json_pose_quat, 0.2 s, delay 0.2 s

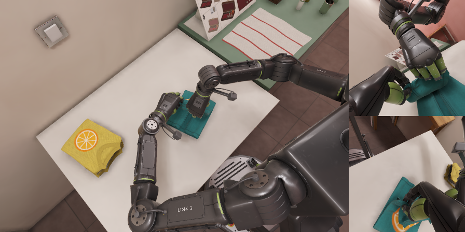R 413 100 89, 22 -33 -92, -36 85 -39, 1, tips 16 42 122, 21 58 125, 4 58 125, -13 53 122, -28 54 109. L 489 171 102, 24 -46 -85, -41 75 -52, 0, tips 17 -44 122, 21 -59 125, 4 -58 125, -12 -54 121, -28 -56 109. Base. Camera 109 400 942, 37 -20 -91, -55 -84 -4
{"right": {"position": [0.413, 0.100, 0.089], "rotation": [0.074, -0.201, 0.958, -0.189], "gripper": 0.001, "thumb": [0.016, 0.042, 0.122], "index": [0.021, 0.058, 0.125], "middle": [0.004, 0.058, 0.125], "ring": [-0.013, 0.053, 0.122], "little": [-0.028, 0.054, 0.109]}, "left": {"position": [0.489, 0.171, 0.102], "rotation": [0.061, -0.234, 0.934, -0.264], "gripper": 0.000, "thumb": [0.017, -0.044, 0.122], "index": [0.021, -0.059, 0.125], "middle": [0.004, -0.058, 0.125], "ring": [-0.012, -0.054, 0.121], "little": [-0.028, -0.056, 0.109]}, "base": [0.000, 0.000, 0.000]}

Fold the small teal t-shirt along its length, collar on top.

{"right": {"position": [0.407, 0.111, 0.061], "rotation": [0.084, -0.212, 0.950, -0.211], "gripper": 0.000, "thumb": [0.017, 0.055, 0.117], "index": [0.020, 0.048, 0.121], "middle": [0.004, 0.054, 0.123], "little": [-0.028, 0.055, 0.109]}, "left": {"position": [0.481, 0.184, 0.067], "rotation": [0.062, -0.223, 0.929, -0.287], "thumb": [0.016, -0.052, 0.119], "index": [0.021, -0.051, 0.122], "middle": [0.004, -0.055, 0.123], "ring": [-0.012, -0.055, 0.121]}, "base": [0.000, 0.000, -0.001]}
